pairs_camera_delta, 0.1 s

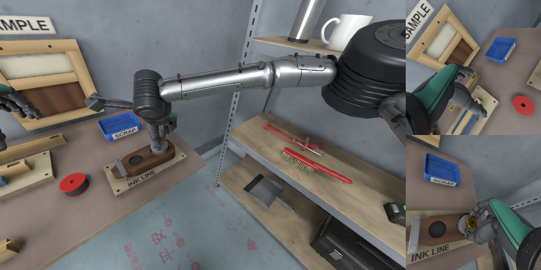R -134 16 457, -8 77 63, -10 -63 77, 40, tips 15 19 124, 24 74 125, 6 74 125, -10 40 66, -22 39 60. L -417 -16 340, -7 77 64, 23 64 -74, 96, tips 15 12 123, 21 -106 124, 4 -106 125, -13 -107 122, -28 -104 102. Base. Camera 393, 7 -76 -64

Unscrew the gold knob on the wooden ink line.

R: position x=+0 y=+0 z=+1 rotation rx=-2.2 ry=+24.7 rz=+19.3 grip=-1 thumb thumb_x=+0 thumb_y=+0 thumb_z=+0 index index_x=+0 index_y=+0 index_z=+0 middle middle_x=+0 middle_y=+0 middle_z=+0 ring ring_x=+0 ring_y=+0 ring_z=+0 little little_x=+0 little_y=+0 little_z=+0 | L: position x=+0 y=+0 z=+0 | base forward=+0 left=+0 turn_left=+0.0
